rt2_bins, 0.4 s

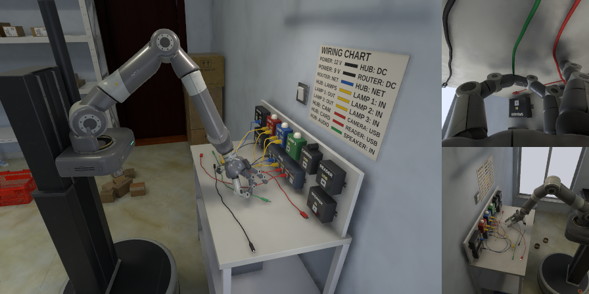R 665 -36 31, 46 -26 -85, 55 84 4, 0, tips 0 -13 158, 30 94 176, 0 4 161, -30 94 176. Camera 507 -860 671, 4 89 -45, 100 -4 -1

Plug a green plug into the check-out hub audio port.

0 126 123 124 127 127 90 255 128 128 128 128 128 128 128 128 128 128 128 128
